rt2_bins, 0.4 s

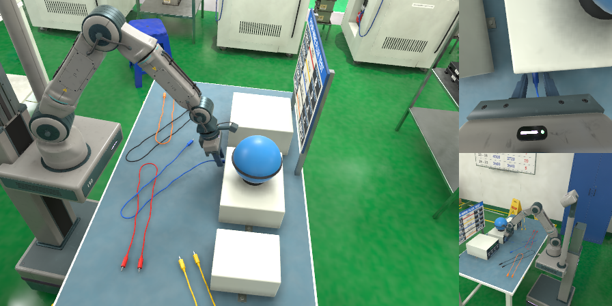R 600 95 55, 31 3 -95, 10 -100 0, 32. Base. Camera 714 -714 904, -7 71 -71, 98 18 7

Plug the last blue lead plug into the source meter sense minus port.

0 108 138 152 128 129 156 180 128 128 128
